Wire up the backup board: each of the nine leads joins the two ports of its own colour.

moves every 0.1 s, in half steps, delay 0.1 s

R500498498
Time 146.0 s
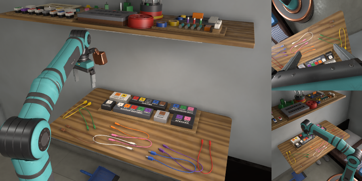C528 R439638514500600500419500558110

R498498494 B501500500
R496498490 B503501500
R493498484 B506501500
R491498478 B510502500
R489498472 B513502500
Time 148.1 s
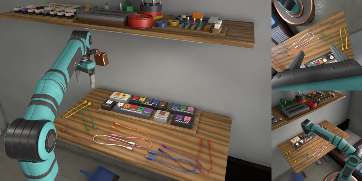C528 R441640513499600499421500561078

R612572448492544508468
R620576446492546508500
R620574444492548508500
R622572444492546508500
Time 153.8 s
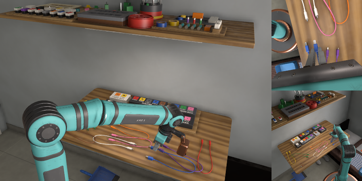C528 R529708473472595512540500592011

R459402535489508474500
R444404552489518474500
R430418566489530474500
R419436577489538478500
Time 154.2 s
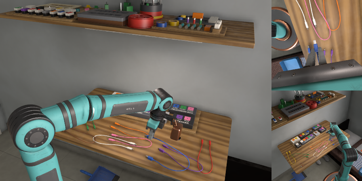C528 R521691481488599506547500588011

R411448583489542482500
R407454583492542486500
R405454583492538492500
R405452579496530496500
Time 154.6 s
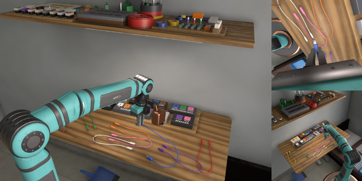C528 R508684493498600502564500576011

R405448579498524498500
R405448577500520500500
R405446577500520500500
R407448577500518502500
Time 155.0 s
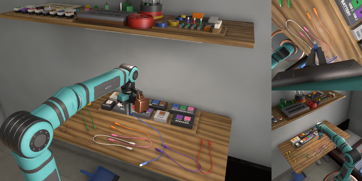C528 R493676506501600500575499566011

R410450573500518502500
R424458561500514502500
R440466546500512502500
R465480527
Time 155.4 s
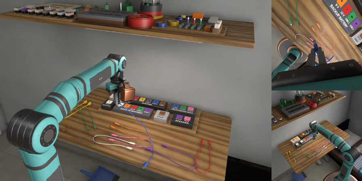C528 R478668519501600500582499558011

R482488513
R496496502502500502500
hold
hold
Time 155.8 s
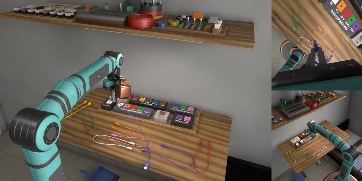C528 R476667521500600500582500557011

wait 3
R500498496
hold
hold
R516496485502500498500
R535496473504500496500
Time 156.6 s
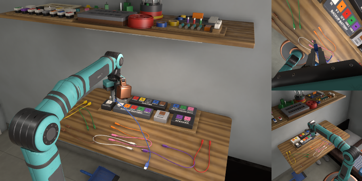C528 R476667520500600501582500557011

R560494454506500494500
R578494441508500492500
R588498435510502490500
R592496433512502488500
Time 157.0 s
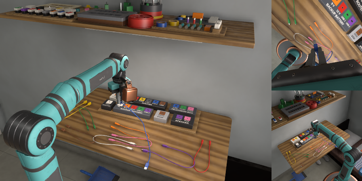C528 R488666512503600505582495557011

R590476435512502486500
R586444437510500486500
R580394441510500486500
R574358443510500488500
